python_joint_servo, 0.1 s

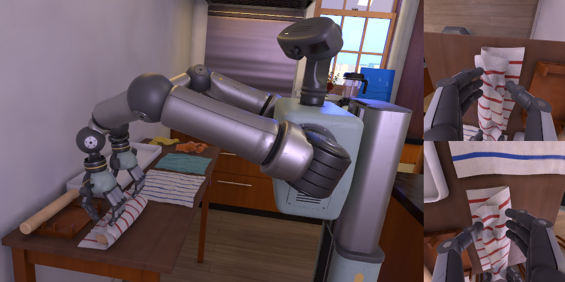R joints 112 5 -132 69 -65 44 -29, 599 -97 73, -18 0 -98, -98 -1 18, 41, tips 0 -30 145, 23 28 146, 0 28 147, -23 28 147. L joints 110 5 -127 68 -69 40 -29, 595 76 69, -17 0 -99, 99 0 -17, 40, tips 0 30 145, 23 -28 147, 0 -28 146, -23 -28 147. Torso joints 683. Base. Camera 210 829 545, 12 -96 -27, -99 -14 8
right.servo_j([1.958, 0.091, -2.308, 1.203, -1.137, 0.761, -0.511])
right.gripper.move(0.041)
right.move_thumb(0.000, -0.030, 0.145)
right.move_index(0.023, 0.028, 0.146)
right.move_middle(0.000, 0.028, 0.147)
right.move_ring(-0.023, 0.028, 0.147)
left.servo_j([1.915, 0.083, -2.217, 1.184, -1.202, 0.691, -0.510])
left.gripper.move(0.040)
left.move_thumb(0.000, 0.030, 0.145)
left.move_index(0.023, -0.028, 0.147)
left.move_middle(0.000, -0.028, 0.146)
left.move_ring(-0.023, -0.028, 0.147)
torso.move(0.683)
base.move(0.000, 0.000, 0.000)

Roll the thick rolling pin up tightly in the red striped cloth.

right.servo_j([1.969, 0.103, -2.296, 1.223, -1.131, 0.731, -0.498])
right.move_thumb(0.000, -0.031, 0.145)
right.move_middle(0.000, 0.029, 0.147)
left.servo_j([1.927, 0.099, -2.204, 1.210, -1.195, 0.662, -0.496])
left.gripper.move(0.041)
left.move_middle(0.000, -0.029, 0.146)
left.move_ring(-0.023, -0.029, 0.146)
